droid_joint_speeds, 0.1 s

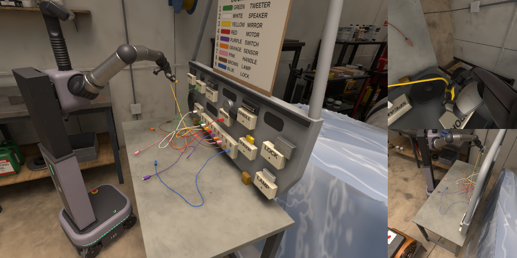R joints 146 40 29 90 -74 -45 -41, 596 -276 310, 36 -63 -69, 54 74 -41, 4, tips 15 27 91, 15 49 92, 6 38 52, -8 36 46. Torso joints 805. Base. Camera -348 -1199 673, 69 55 -48, 63 -77 3

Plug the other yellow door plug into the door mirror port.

[-0.62, -0.04, 0.47, -0.95, 0.52, -0.10, -1.25, 1.00, 0.000, 0.000, 0.000, 0.000, 0.000, 0.000, 0.000, 0.000, 0.000, 0.000, 0.000, 0.000, 0.000, 0.000, 0.000, 0.00]
